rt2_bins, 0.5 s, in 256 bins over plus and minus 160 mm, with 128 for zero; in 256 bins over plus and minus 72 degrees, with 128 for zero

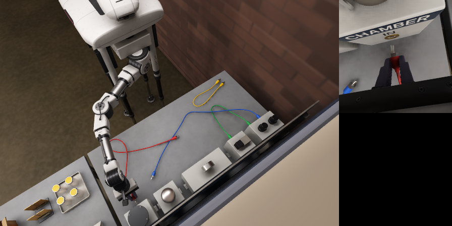R 834 -420 55, 36 1 -93, -1 -100 -1, 17. Base. Camera 1042 -269 1177, -40 22 -89, 55 83 -5

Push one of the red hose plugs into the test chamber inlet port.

0 145 125 128 127 126 128 255 128 128 128
